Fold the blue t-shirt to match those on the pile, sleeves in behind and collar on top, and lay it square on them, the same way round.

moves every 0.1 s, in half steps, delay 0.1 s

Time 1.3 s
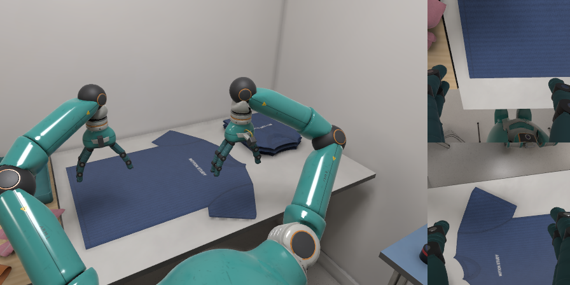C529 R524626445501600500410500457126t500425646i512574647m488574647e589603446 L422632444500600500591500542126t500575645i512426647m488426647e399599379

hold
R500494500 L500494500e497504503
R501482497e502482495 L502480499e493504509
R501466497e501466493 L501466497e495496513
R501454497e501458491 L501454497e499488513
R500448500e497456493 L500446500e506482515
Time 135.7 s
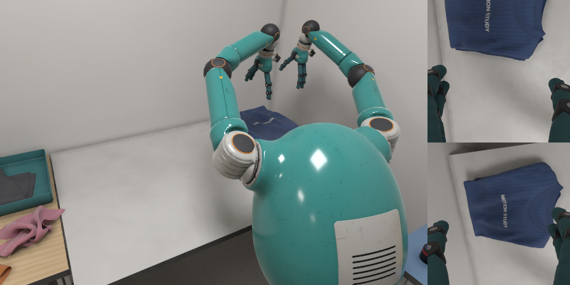C529 R598600601487596524547528416126t500425646i512575646m488574646e643578533 L554599561494597524548523415126t500575646i512426646m488426647e509568496

R502492495 L503494490496500500500
L500500500
hold
hold
hold
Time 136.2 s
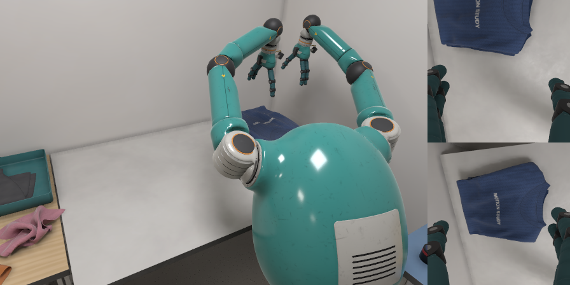C529 R598598600488597521548524415126t500425646i512575646m488574646e642577533 L554597558495598520548520415126t500575646i512426646m488426647e510567496

R500502500
R501504502 L498500501
hold
hold
hold
R504510498501486497500
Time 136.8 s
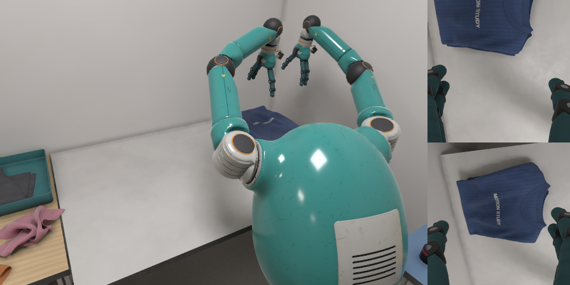C529 R598598600488597521547524415126t500425646i512575646m488574646e642577533 L554597558495598520548520415126t500575646i512426646m488426647e510567496

R506522500502472495500
R508524499502466495500
R508524499503466497500
R508524499503466497500
R508524499503468497500
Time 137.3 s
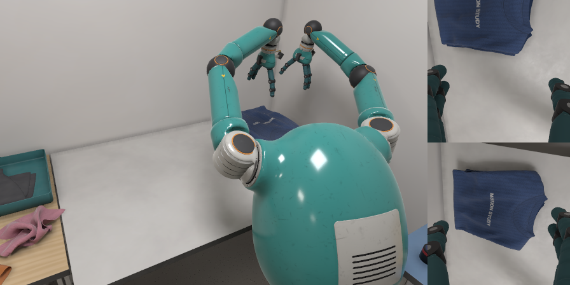C529 R600604599486597519571524434126t500425646i512575646m488574646e647581534 L554597558495598520548520415126t500575646i512426646m488426647e510567496

R508524499502468495500
R508524499500466496500
R508524499501466497500
R508524499503468497500
R508526499502468495500
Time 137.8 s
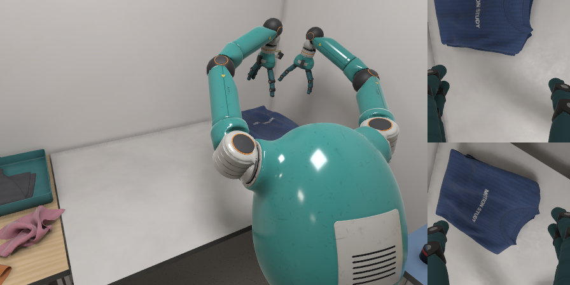C529 R603611599484597516589522460126t500425646i512575646m488574646e651585534 L554597558495598520548520415126t500575646i512426646m488426647e510567496

R508524499502466495500
R509524501503466497500
R509524501503468497500
R508524499502468495500
R507524497502468495500
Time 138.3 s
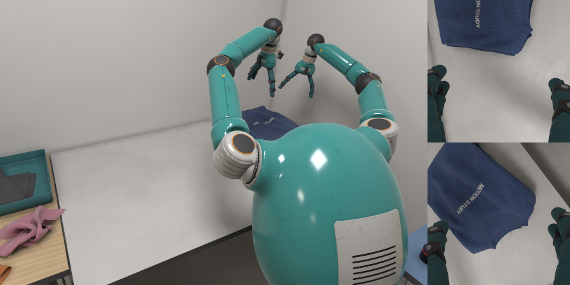C529 R605618599483598513598518491126t500425646i512575646m488574646e654589534 L554597558495598520548520415126t500575646i512426646m488426647e510567496

R508524499501468497500
R508524499501466497500
R508524499503466497500
R508524499502468495500
R508524499502468495500
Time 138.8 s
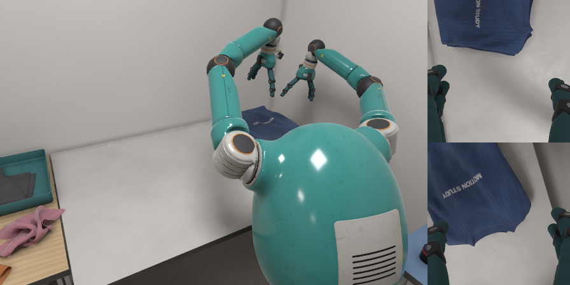C529 R607624598483598510597515520126t500425646i512575646m488574646e656592534 L554597558495598520548520415126t500575646i512426646m488426647e510567496

R506524500503466497500
R508524499503468497500
R508524499502470495500
R504514500501480497500
hold
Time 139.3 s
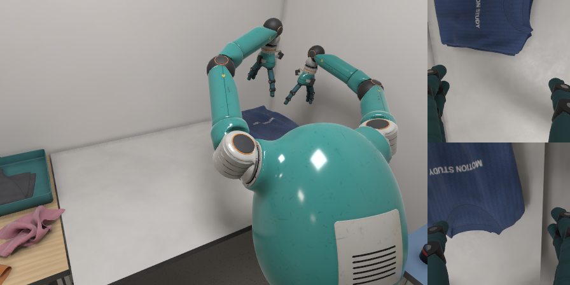C529 R609630598484598507587510548126t500425646i512575646m488574646e657595534 L554597558495598520548520415126t500575646i512426646m488426647e510567496

hold
R503504497498516501500
R504506494496532502500
R506506493494536502500
R506506493494536500500
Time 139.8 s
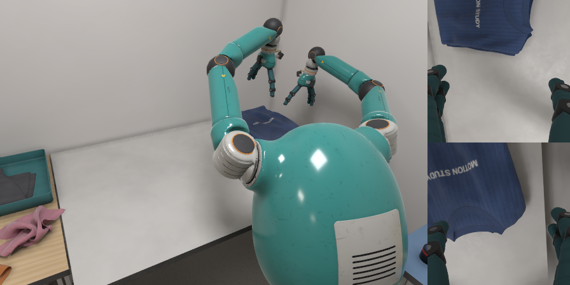C529 R610632597484598508594512532126t500425646i512575646m488574646e659595534 L554597558495598520548520415126t500575646i512426646m488426647e510567496

R507506495496536500500
R507506495496536502500
R508508493496536502500
R508508493494534502500
R507508495494534502500
